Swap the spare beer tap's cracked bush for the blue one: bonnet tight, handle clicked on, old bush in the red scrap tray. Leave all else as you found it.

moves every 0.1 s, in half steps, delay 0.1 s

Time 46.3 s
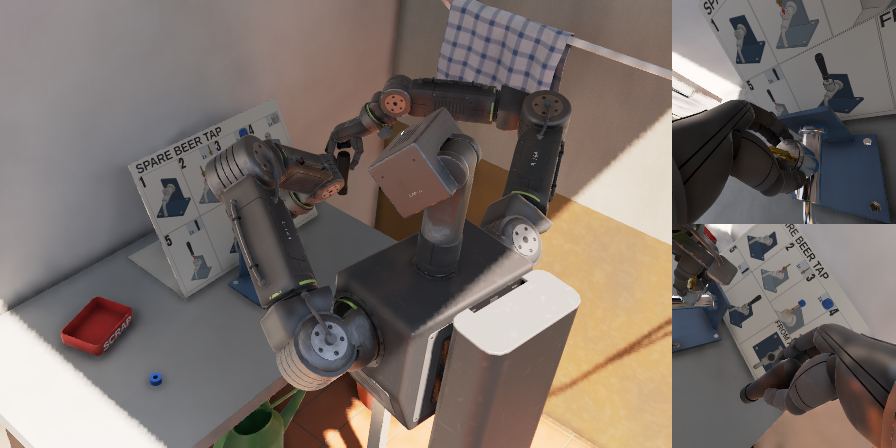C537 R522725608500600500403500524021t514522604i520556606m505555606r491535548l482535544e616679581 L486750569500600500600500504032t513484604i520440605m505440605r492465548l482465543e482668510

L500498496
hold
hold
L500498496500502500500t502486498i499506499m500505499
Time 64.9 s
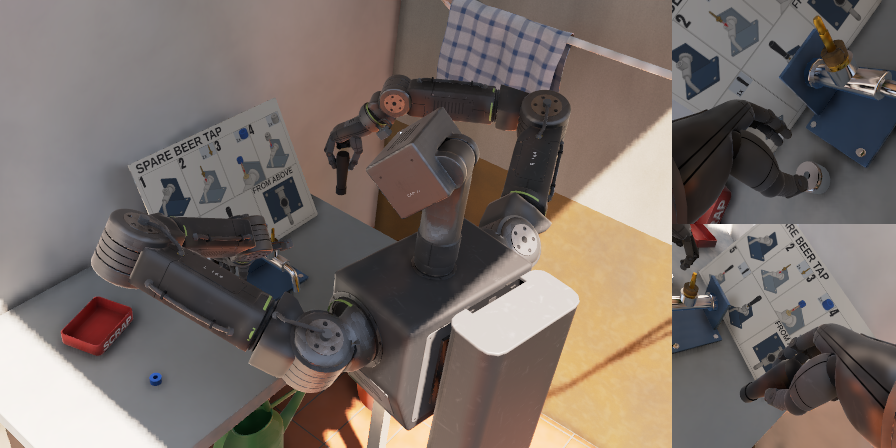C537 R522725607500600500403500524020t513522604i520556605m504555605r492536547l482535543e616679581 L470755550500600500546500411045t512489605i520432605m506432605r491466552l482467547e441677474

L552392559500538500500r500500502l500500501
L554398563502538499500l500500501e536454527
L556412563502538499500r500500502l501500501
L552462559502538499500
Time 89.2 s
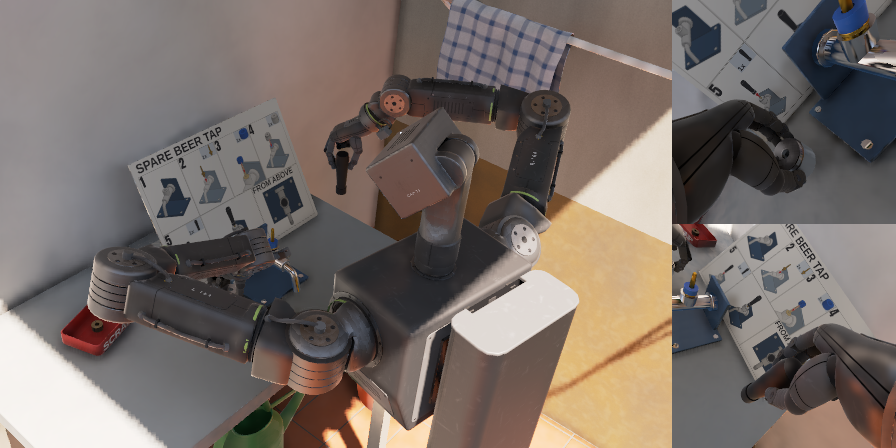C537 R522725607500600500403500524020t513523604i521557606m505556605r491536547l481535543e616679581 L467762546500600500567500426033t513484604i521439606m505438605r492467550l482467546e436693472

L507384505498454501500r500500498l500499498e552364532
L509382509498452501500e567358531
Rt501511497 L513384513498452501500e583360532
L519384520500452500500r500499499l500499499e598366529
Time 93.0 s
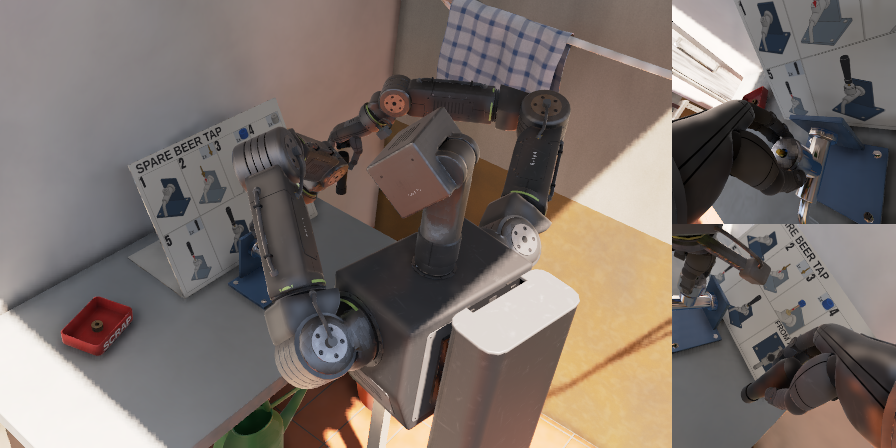C537 R522726608500600500403500524020t513523604i521556606m505555605r491536547l481535543e616679581 L486746569500600500599500516032t513484604i520439605m505438605r491465547l482465543e487665510

hold
hold
hold
L500496496
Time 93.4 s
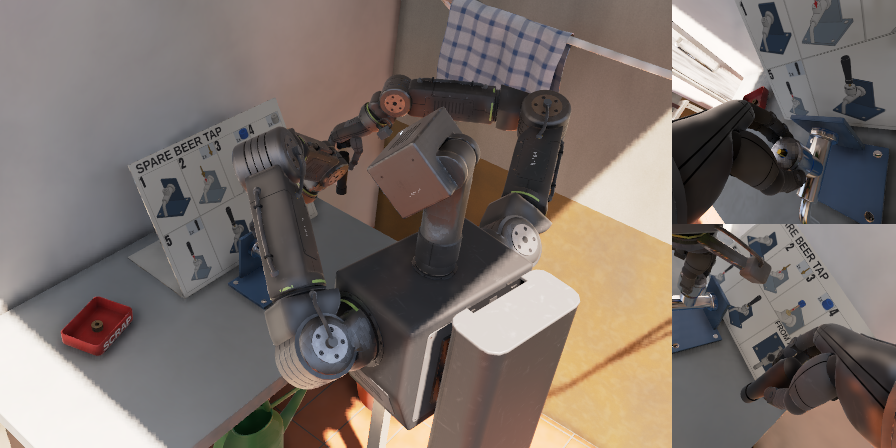C537 R522725608500600500403500524020t514523604i521557606m505555605r491536547l481535543e616679581 L486746569500600500599500516032t513484604i520439605m505438605r491465547l482465543e487665510

L500492496
L501492497
L502496499
L500502500
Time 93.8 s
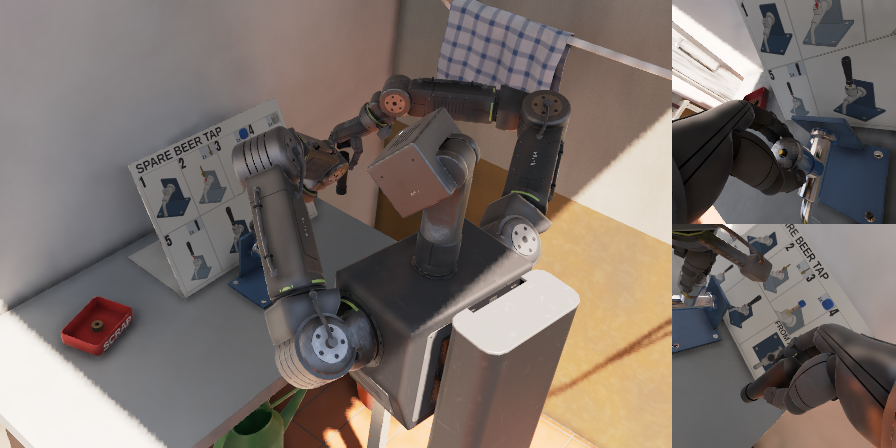C537 R522725608500600500403500524020t514523604i521557606m505555605r491536547l481535543e616679581 L486745569500600500599500516032t513484604i520439605m505438605r491465547l482465543e487665510

L499508498
L499512498
L501512497
L501512497
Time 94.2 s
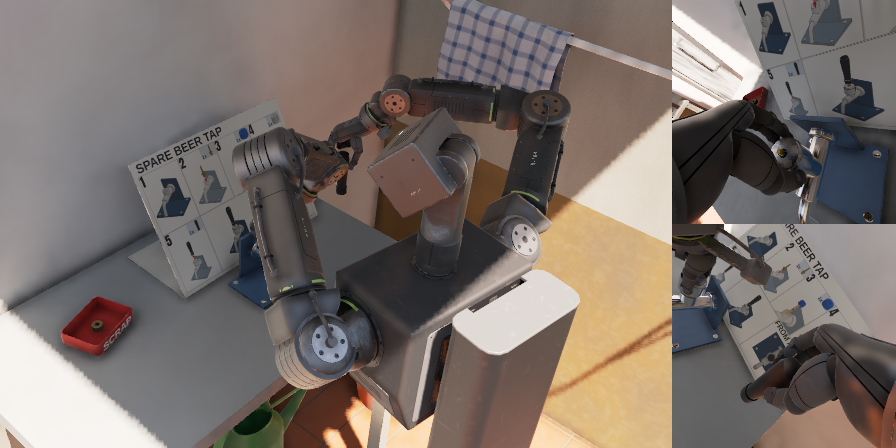C537 R522725608500600500403500524020t514523604i521557606m505555605r491536547l481535543e616679581 L486747569500600500599500516032t513484604i520439605m505438605r491465547l482465543e487666510

L501498497
hold
hold
hold
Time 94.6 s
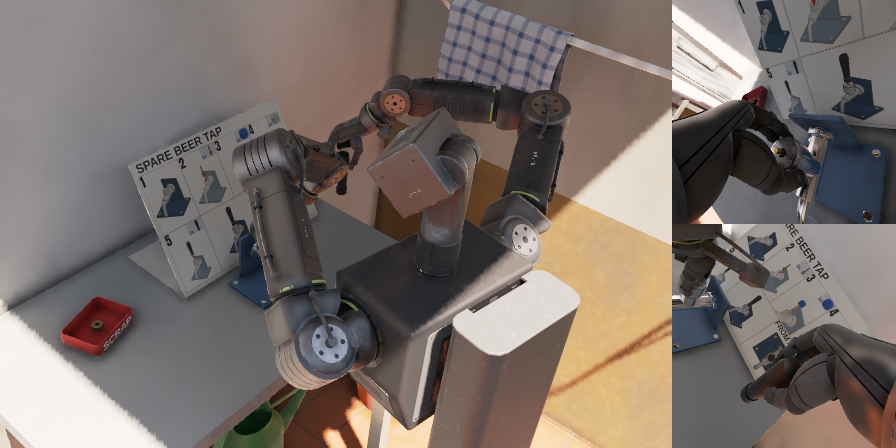C537 R522726608500600500403500524020t514523604i521557606m505555605r491536547l481535543e616679581 L487747569500600500599500516032t513483604i520439605m505438605r491465547l482465543e487666511

hold
hold
hold
L498496496
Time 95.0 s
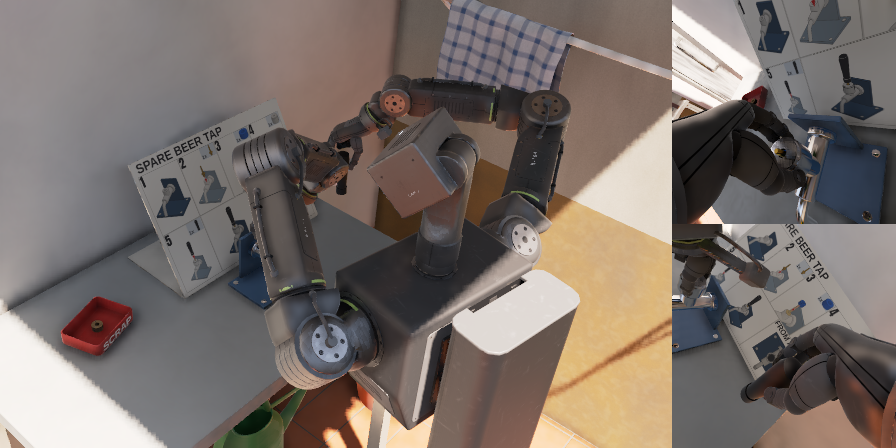C537 R522725608500600500403500524020t514523604i521557606m505555605r491536547l481535543e616679581 L487747569500600500599500516032t513483604i520439605m505438605r491465547l482465543e487666510

L500492496
L501492497
L502496499
Rt500511497i499493498m500495499 L502502499
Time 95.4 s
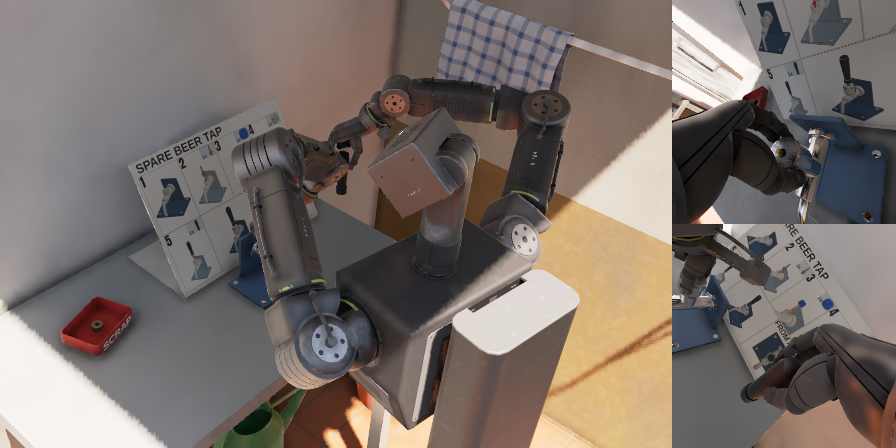C537 R522725608500600500403500524020t514523604i521557606m505555605r491536547l481535543e616679581 L487746569500600500599500516032t513483604i520439605m505438605r491465547l482465543e487666510

L502508499
L501512497
L501512497
L501498497
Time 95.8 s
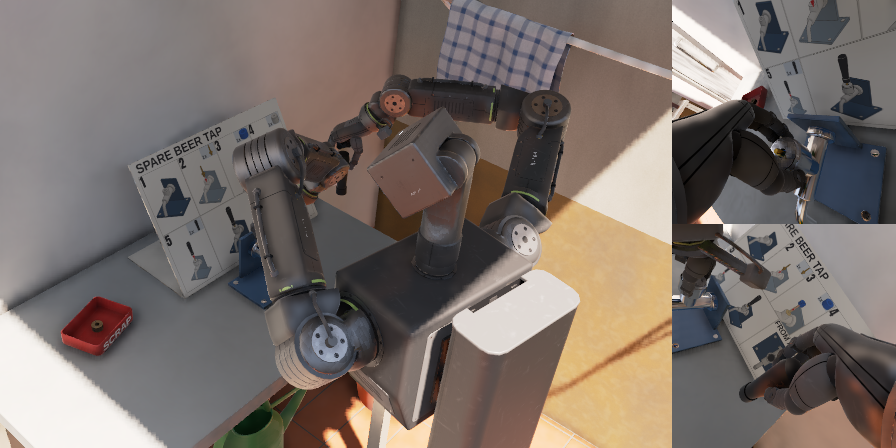C537 R522725608500600500403500524020t514523604i521556605m505555606r491536547l481535543e616679581 L487747570499600500599500516032t513483604i520439605m505438605r491465547l482465543e487666511

Rt500510497i498494498
hold
Ri499494499
hold
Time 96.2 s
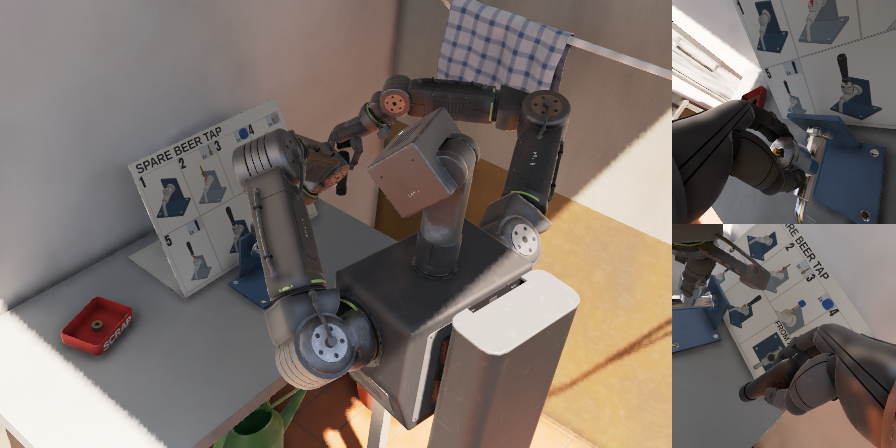C537 R522726608500600500403500524020t513523604i521556605m504555606r491536547l481535543e616679581 L487747570500600500599500516032t513483604i520439605m505438605r491465547l482465543e487666511

hold
Rt501511497m500495498
Lt502489498i498506498m500506499r500499500
hold
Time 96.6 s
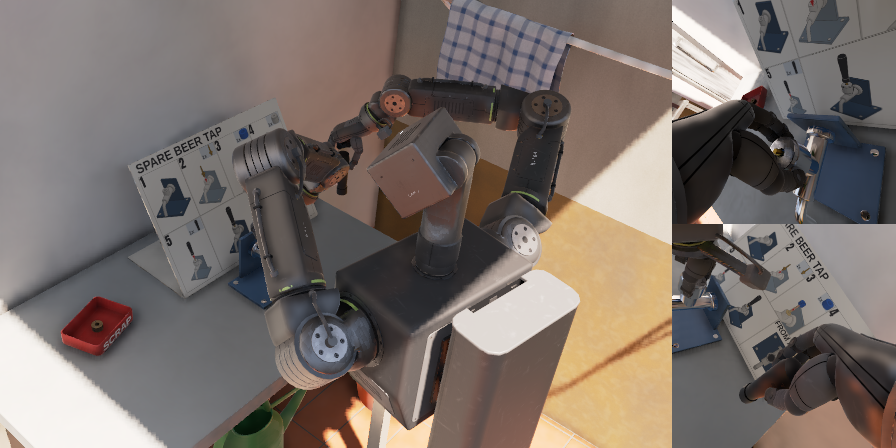C537 R522725608500600500403500524020t514523604i521556606m504555606r491536547l481535543e616679581 L487747570500600500599500516032t513483604i520439605m505438605r491465547l482465543e487666511

L500502496
hold
L500504496
Lt499489498
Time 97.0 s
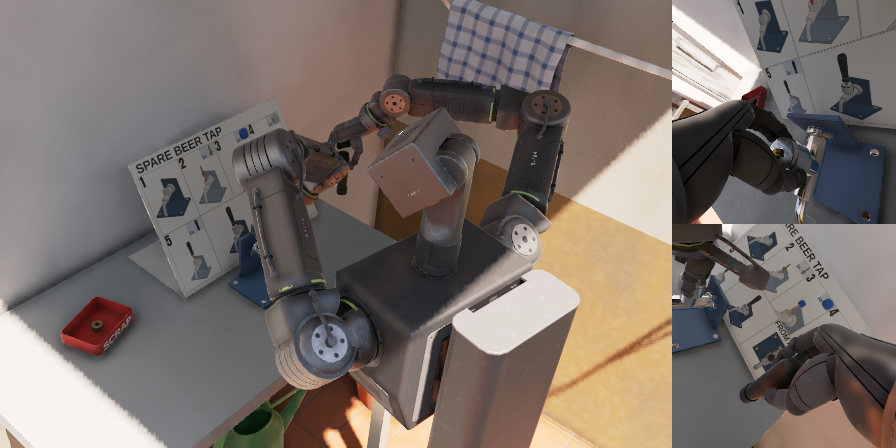C537 R522725608500600500403500524020t514523604i521556606m504555606r491536547l481535543e616679581 L487747570500600500599500516032t514483604i519439605m505438605r491464547l482465543e487666511

hold
hold
hold
L501500497
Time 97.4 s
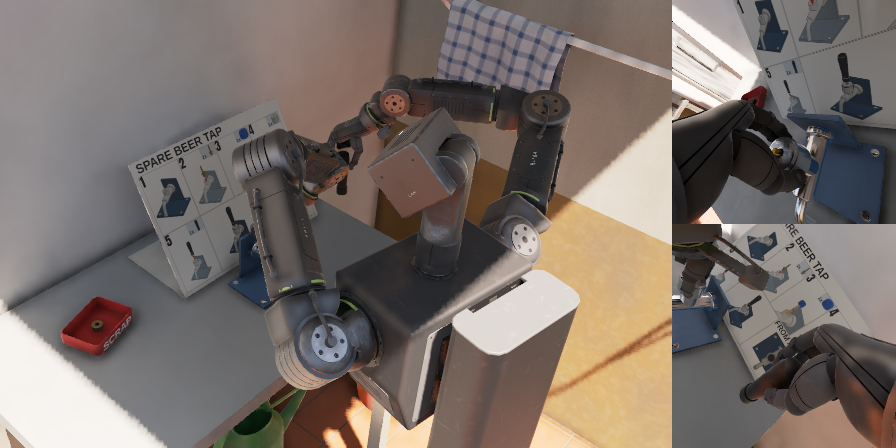C537 R522725608500600500403500524020t514523604i521556606m504555606r491536547l481535543e616679581 L487747570500600500599500516032t513483604i519439605m505438605r491464547l482465543e487667511

L501498497
L503498496
L502496495
L499496494
L497500495
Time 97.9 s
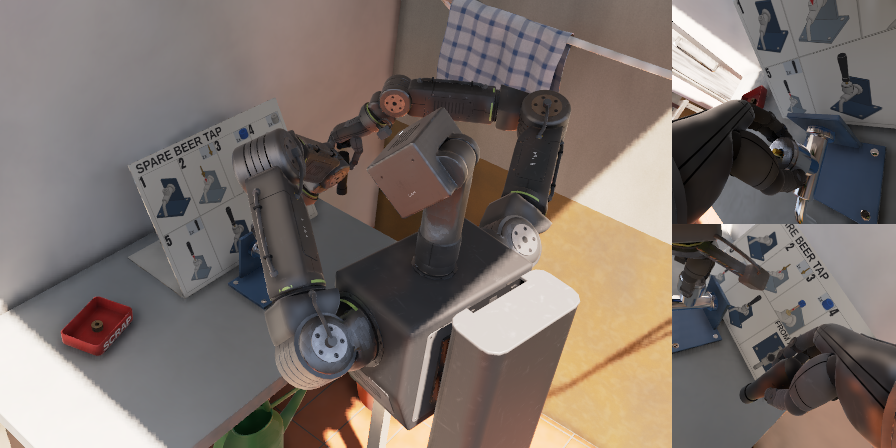C537 R522725608500600500403500524020t514523604i521556606m504555606r491536547l481535543e616679581 L487747569500600500599500516032t513483604i519439605m505438605r491464547l482465543e487666511

hold
L498502496
L498502496
hold
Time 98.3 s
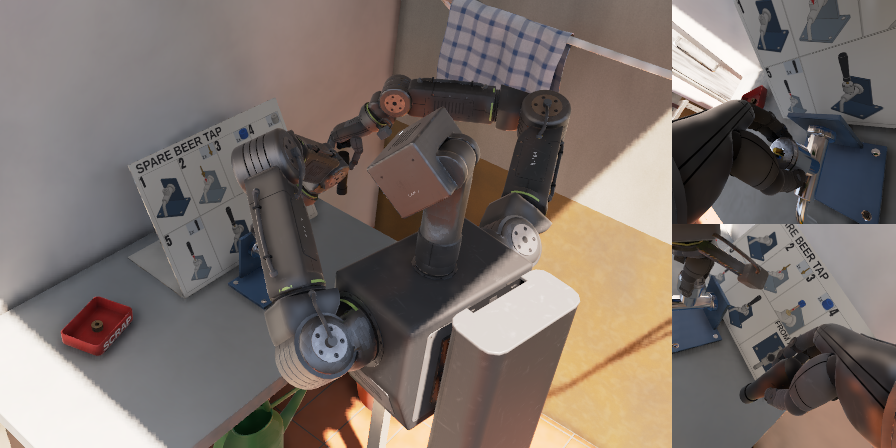C537 R522725608500600500403500524020t514523604i521556606m504555606r491536547l481535543e616679581 L487747569500600500599500516032t513483604i519439605m505438605r491464547l482465543e487666511

L499502498
hold
L498500496
L497498499t499489498i500505499
hold
L500498500
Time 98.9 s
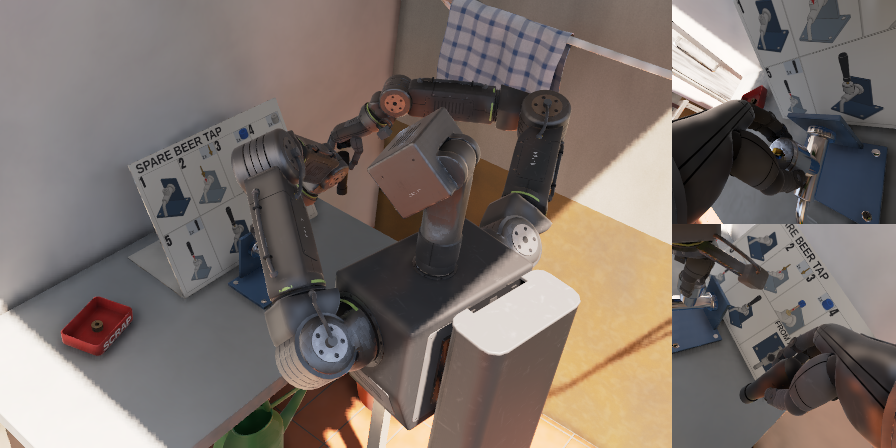C537 R522725608500600500403500524020t514523604i521556606m504555606r491536547l481535543e616679581 L487747569500600500599500516032t513484604i519439605m505438605r491464547l482465543e487666511

L503496501
L501496497
L500500496
L499502494
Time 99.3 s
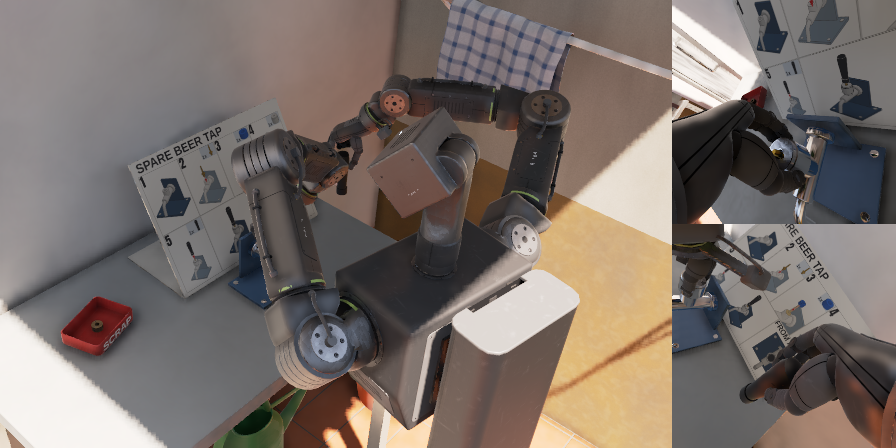C537 R522725608500600500403500524020t514523604i521556606m504555606r491536547l481535543e616679581 L487747570500600500599500516032t512483604i520440605m505438605r491464547l482465543e487667511

Rt502510497 L497504495
hold
L498502496t502489498i500505500m500507498
Rt501512497i498493498m500495498 L501502497
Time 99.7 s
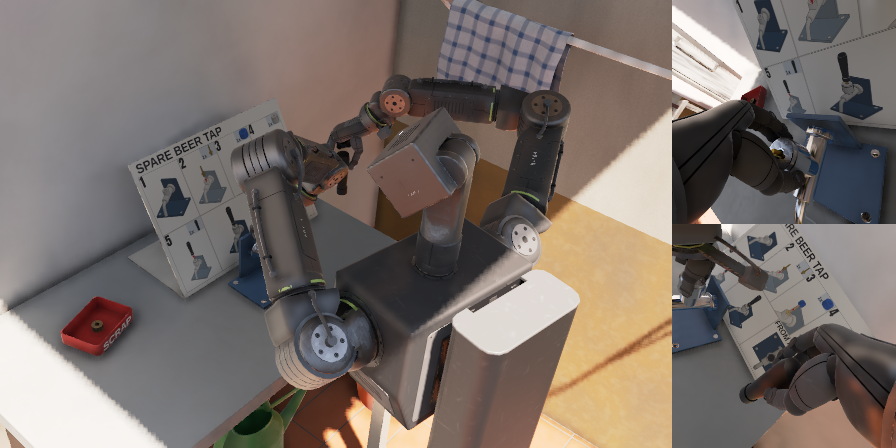C537 R522725608500600500403500524020t515523604i521556606m504555605r491536547l481535543e616679581 L486748570500600500599500516032t512483604i520440605m505438605r491464547l482465543e486667511

L501504497
L501504497
L500504496
Rm500495498
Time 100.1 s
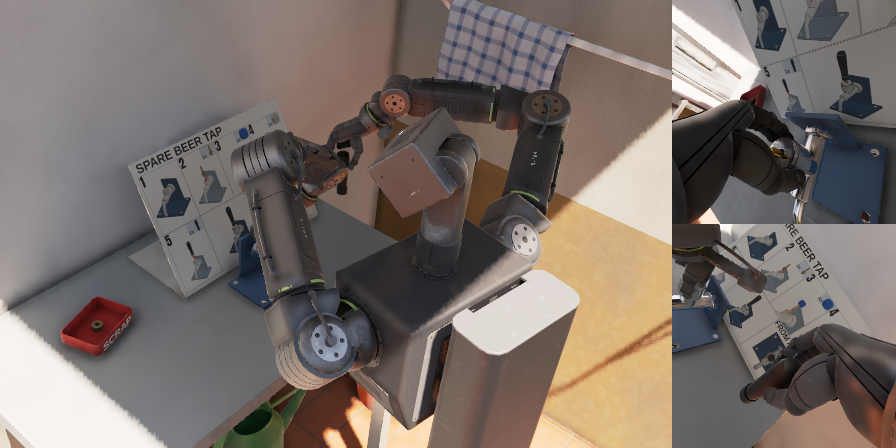C537 R522725608500600500403500524020t515523604i521556606m504555605r491536547l481535543e616679581 L486749570500600500599500516032t513484604i520440605m506438605r491464547l482465543e486667511

L500502496
L499502498
L499504498
L499504498
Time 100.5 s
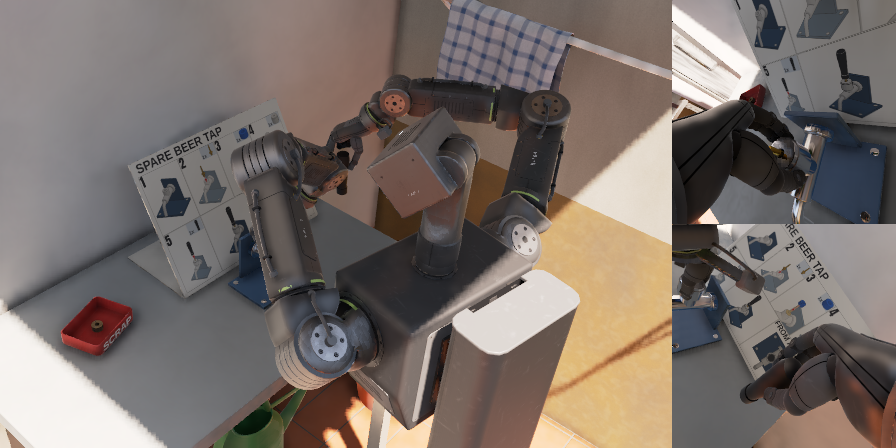C537 R522725608500600500403500524020t515523604i521556606m504555605r491536547l481535543e616679581 L486749570500600500599500516032t513484604i520440605m506438605r491464547l482465543e486668511

L500504496
L500504496
Rt500512497
L499506498
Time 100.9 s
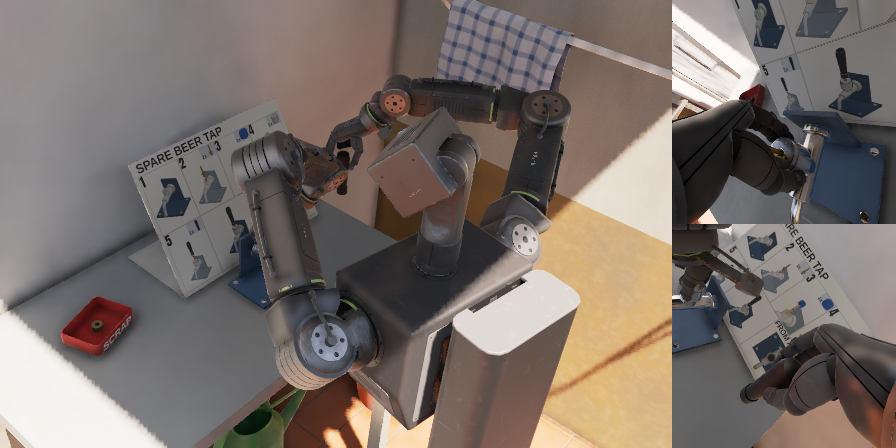C537 R522725608500600500403500524020t515523604i521556606m504555605r491536547l481535543e616679581 L486750569499600500599501516032t513484604i520440605m506439605r491464547l482465543e486668512

hold
L501502497
L500500496498500501500
hold
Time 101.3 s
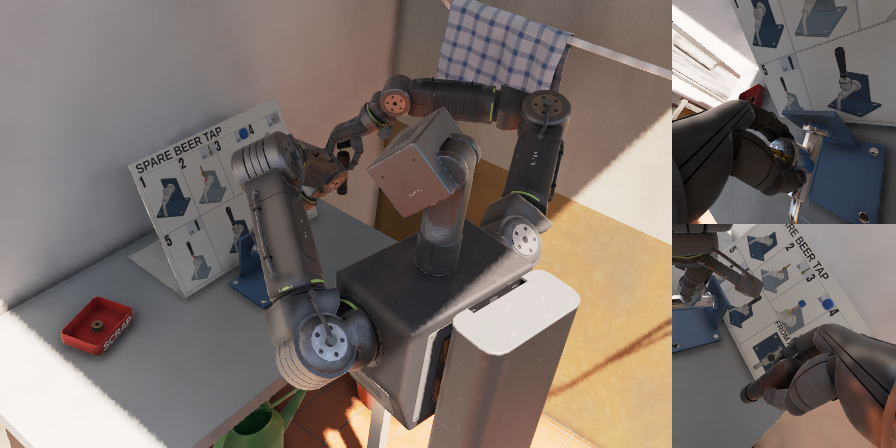C537 R522725608500600500403500524020t514522604i521556606m504555605r491536547l481535543e616679581 L487750570499600500599501516032t513484604i520440605m506439605r491464547l482465543e486668512

L499498498500500500500
hold
L501496497
hold
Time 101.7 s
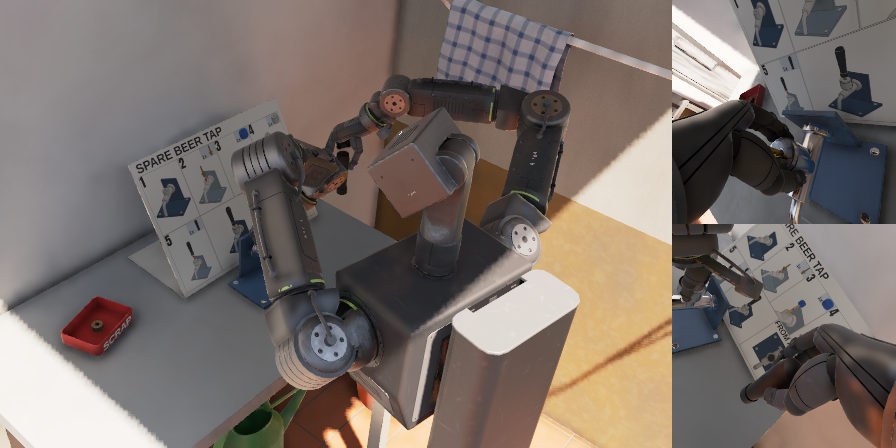C537 R522725608500600500403500524020t514522604i521556606m504555605r491536547l481535543e616679581 L486750570499600500599501516032t513484604i520440605m506438605r491464547l482465543e487668512

hold
Rt499512497 L501498497500502500500
L501498497500508500500t502483496i499507498m499509497e488506499
L501498497500530500500t502480496i498509498m499510497e466506490
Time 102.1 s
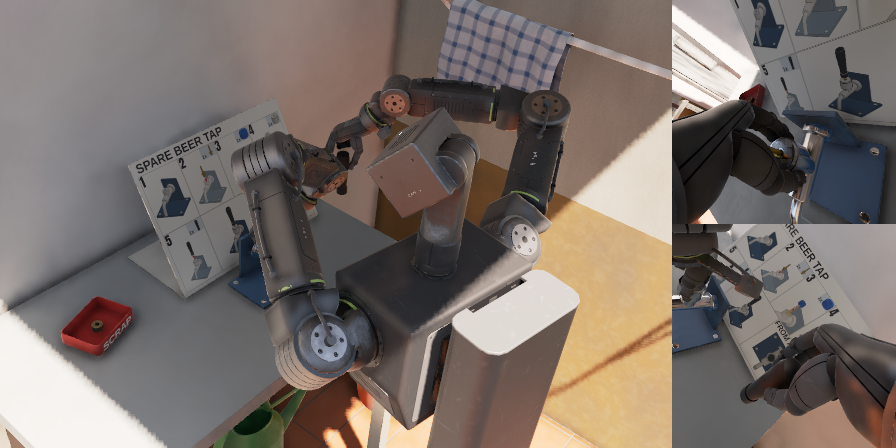C537 R522725608500600500403500524020t513522604i521556606m504555605r491536547l481535543e616679581 L486750570499600500599501515032t513484604i520440605m506438605r491464547l482465543e486668512

L498500496500558500500e434510480
L498500496500592500500e405514463
L498500496502616499500
L500500496501632497500e392510436
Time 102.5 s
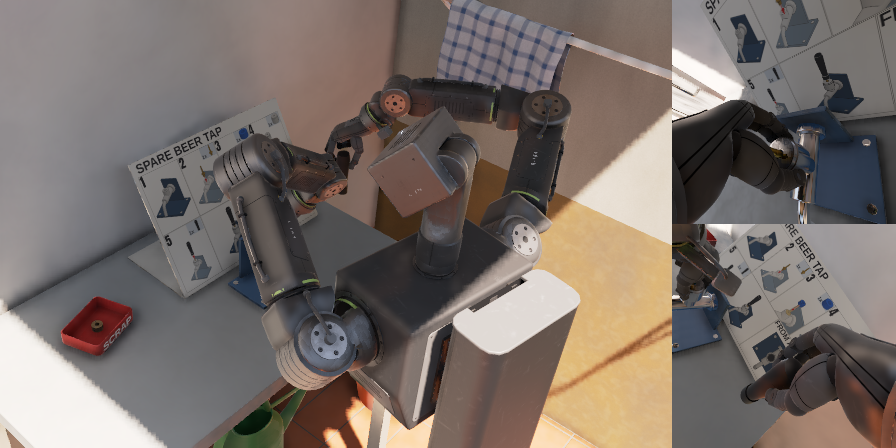C537 R522725608500600500403500524020t513522604i521556605m504555605r491536547l481535543e616679581 L486750570499600499598501479031t514483605i519440605m504439605r491464547l482465543e473670506

L500498496499640498500e377534425
L500498496500642500500e376552419
L497498495500642500500t500480495
Rt502512497 L497498495502638499500
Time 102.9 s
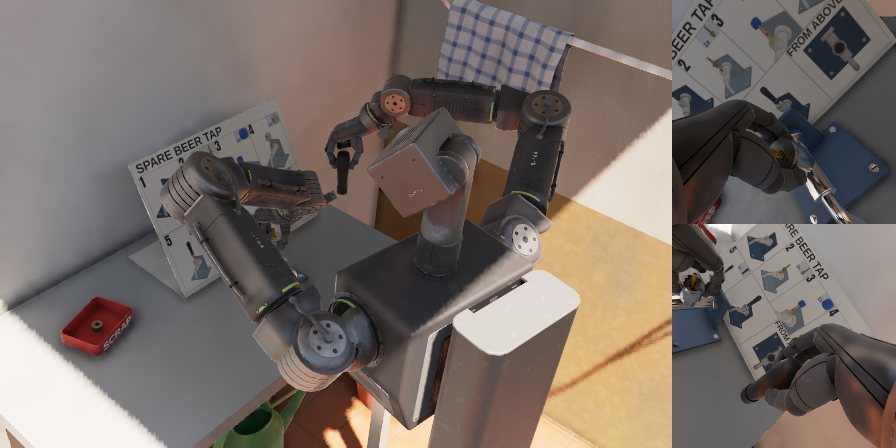C537 R522725608500600500403500524020t513522604i521556605m504555605r491536547l481535543e616679581 L487751569499600499552499415031t514484605i519441605m504439605r491464547l482465543e454675494

L497500495501634497500
L498498496501626497500
L497498499504618498500
L497496499504618498500t499481495e463600489
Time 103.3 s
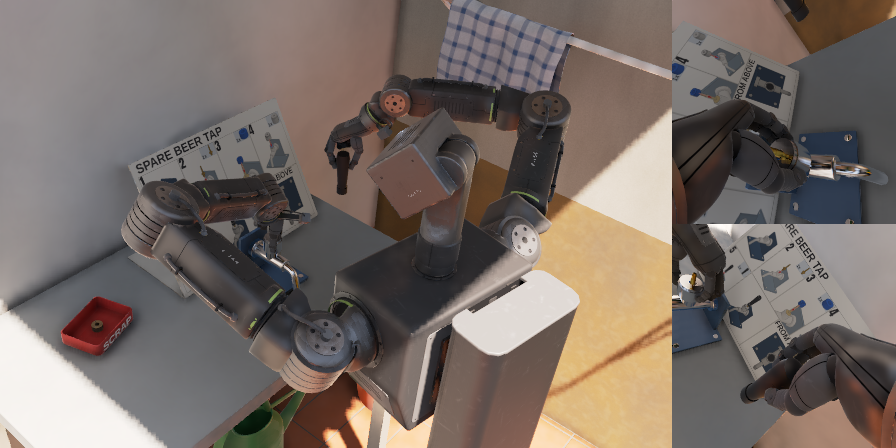C537 R522725608500600500403500524020t513522604i521556605m504555605r491536547l481535543e616679581 L487751569499600498477498403031t514483605i519440605m504439605r491464547l482465543e445682486

L496496497501626497500
L496496497500618496500t497481495m501509497
L499496498502582495500
hold
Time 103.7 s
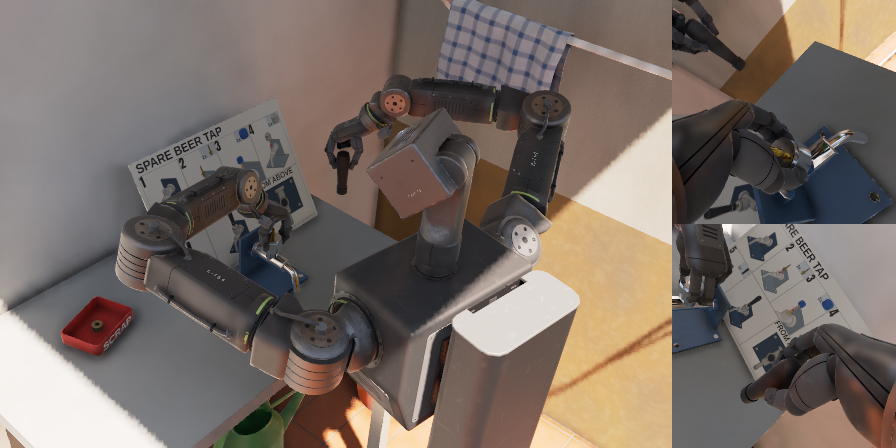C537 R522725607500600500403500524020t513522604i521556605m504555605r491536547l481535543e616679581 L486751569497600499426497433031t515483605i520439606m505439605r491464547l482464543e442696487

hold
Lt495481495
hold
L501498497500500500500
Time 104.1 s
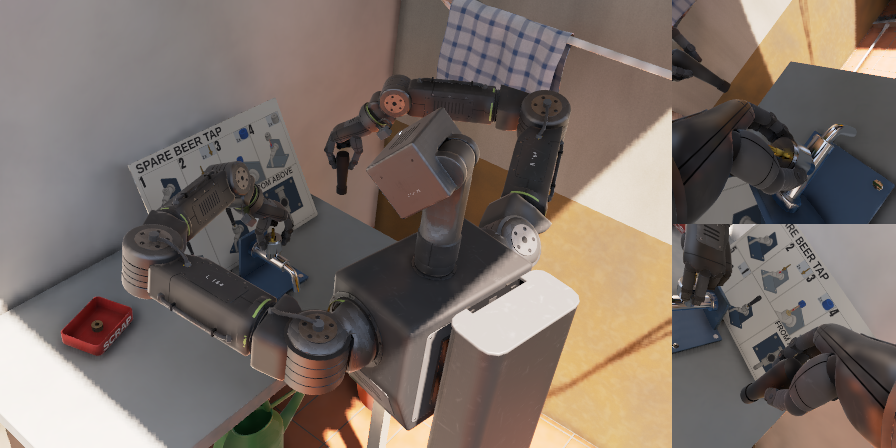C537 R522725607500600500403500524020t513522604i521556605m504555605r491536547l481535543e616679581 L487751568499600500415499448031t514483605i520440606m506439605r491464547l482465543e443700488

hold
hold
hold
L500498500t498483496i499509498
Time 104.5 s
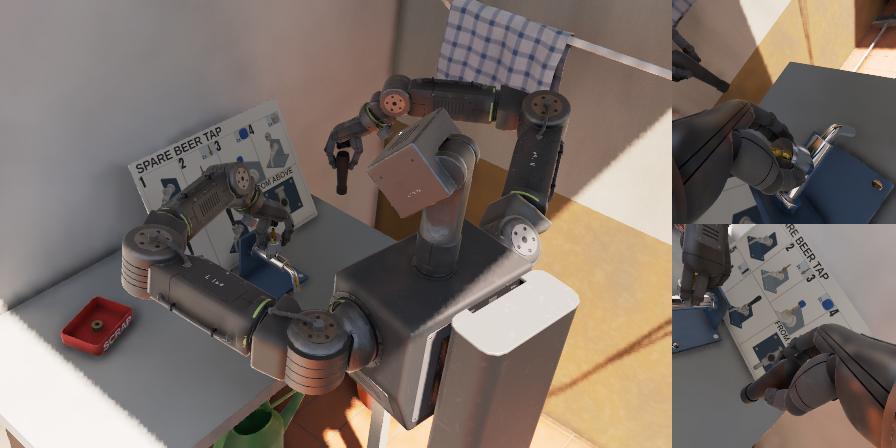C537 R522725607500600500403500524020t513522604i521556605m504555605r491536547l481535543e616679581 L487751568499600500415499448031t513483605i520440605m506438605r491464547l482464543e443700488

L500498500499498498500t499492498i500504499m500505498
L499496503499492498500t501500500i500499500m500500501
L499496503499468498500t500501500m500499500
L498496501500442500500t499501500i499498500m500498500
L499498498500414500500t499501500i500498500m500498500
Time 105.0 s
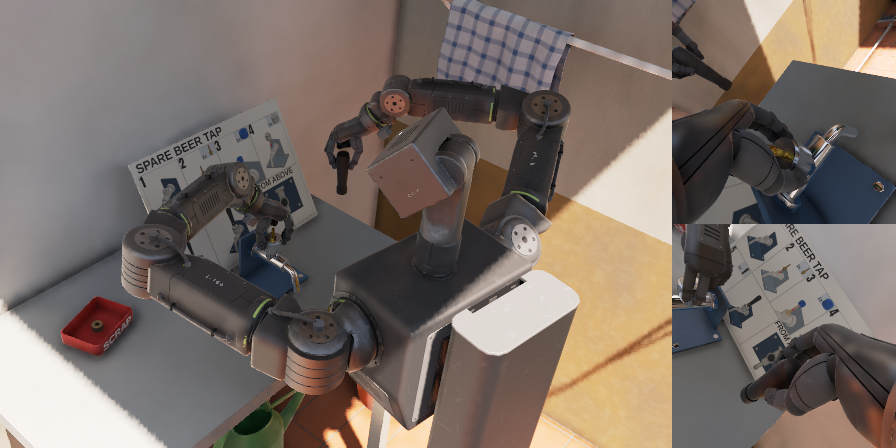C537 R522726608500600500403500524020t513522604i521556605m504555605r491536547l481535543e616679581 L486751569499600500420499440035t514485605i520438606m506437606r491464547l482464543e442698487

L501498497502398499500t499502500i500497500m500496500e507410483
L502498495502388499500t500503500i500497500m500498500
L504496494502386499500e522436509
L503496496502380499500t500501500r500500501l500501502
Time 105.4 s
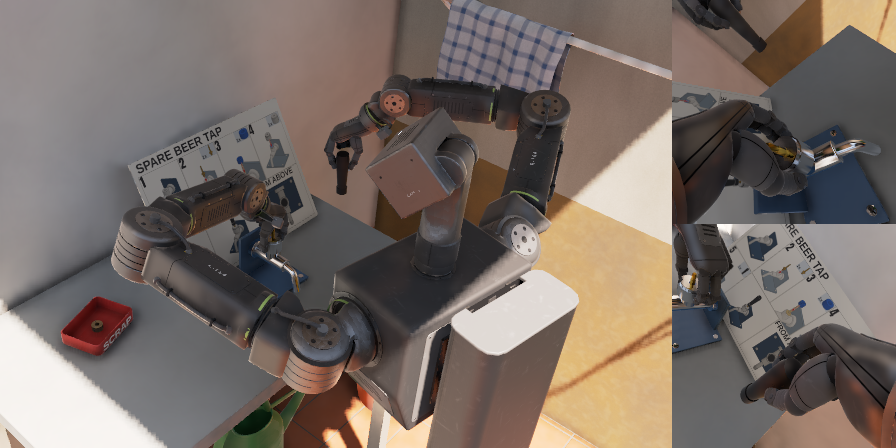C537 R522725607500600500403500524020t513522604i521556605m504555605r491536547l481535543e616679581 L486751569499600499467499406041t513488605i520434606m506434606r491464547l482465543e444683485

L500496500504372500500r500503503l500501503
L498496501504364500500t500499500r500502505l501502504e555478564
L498496501504358503500r500501503l500500503e575470579
L499498498501358502500r500500502l501502503e604448587
